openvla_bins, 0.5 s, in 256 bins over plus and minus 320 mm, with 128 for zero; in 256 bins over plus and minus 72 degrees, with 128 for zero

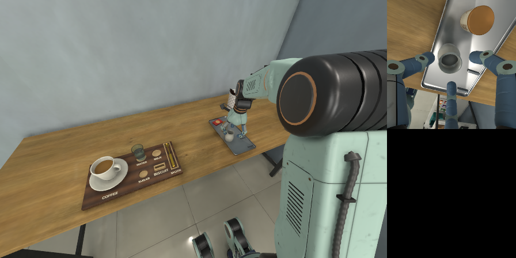R 206 11 689, 0 64 77, 97 -19 17, 61, tips 0 -38 147, 34 20 147, -34 20 147. Base. Head -22 43. Camera 550, 0 -73 -68

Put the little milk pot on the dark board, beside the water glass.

128 133 133 128 128 128 64 128 131 127 124 126 127 132 126 127 128 128 128 128 128
